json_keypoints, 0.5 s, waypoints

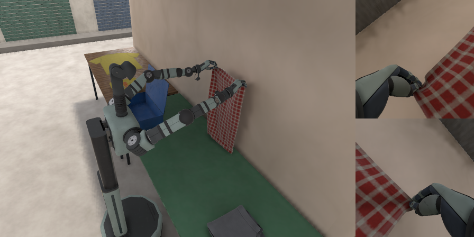R 807 -150 634, 93 10 -36, 36 4 93, 0, tips 13 43 101, 14 49 106, 2 45 105, -10 41 102. L 807 152 632, 90 -25 -36, -35 11 -93, 0, tips 11 -44 101, 18 -45 105, 3 -47 105, -11 -41 102. Base. Camera -157 -1123 1330, 37 71 -59, 89 -45 2
{"right": {"points": [695.8, -161.6, 677.7, 803.5, -150.5, 625.0, 810.6, -149.7, 643.7], "thumb": [12.8, 43.5, 101.1], "index": [14.4, 49.1, 105.9], "middle": [2.5, 45.1, 104.5], "ring": [-10.3, 41.3, 102.3]}, "left": {"points": [699.1, 181.8, 676.1, 803.4, 153.4, 623.1, 810.3, 151.3, 641.7], "thumb": [11.2, -44.3, 100.8], "index": [17.5, -45.3, 104.9], "middle": [2.5, -47.2, 104.7], "ring": [-10.6, -40.9, 102.5]}, "base": [0.0, 0.0, 0.000]}

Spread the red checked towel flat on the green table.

{"right": {"points": [653.2, -164.9, 653.5, 754.8, -151.5, 590.2, 763.8, -150.1, 608.1], "thumb": [15.9, 60.6, 90.8], "index": [16.7, 29.5, 97.5], "middle": [3.5, 38.6, 101.1], "ring": [-10.4, 41.2, 102.3]}, "left": {"points": [657.9, 187.2, 650.5, 754.7, 154.0, 586.9, 763.3, 151.1, 604.8], "thumb": [15.9, -61.9, 90.7], "index": [16.5, -29.4, 97.1], "middle": [4.2, -39.6, 100.9], "ring": [-10.6, -40.8, 102.5]}, "base": [-0.1, 0.0, 0.000]}
